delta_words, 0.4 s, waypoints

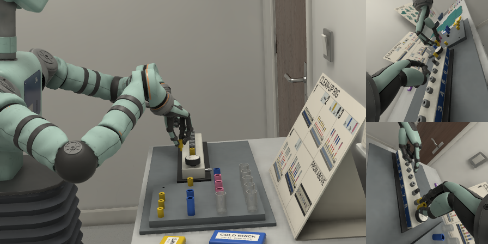R -39 460 1541, 5 100 4, 77 -6 64, 6, tips 12 27 104, 21 46 106, 5 46 105. L -50 481 1701, 17 97 -20, -62 26 74, 0, tips 28 -65 80, 24 -92 102, 5 -34 53. Base. Camera 576, -2 26 97, 100 7 0

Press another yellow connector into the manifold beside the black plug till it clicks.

R right 23 up 2 away 72 tipaway 0 close 6t502512496i498493497m500495497 L away 1t500499500i500500500m500499500 B500500500
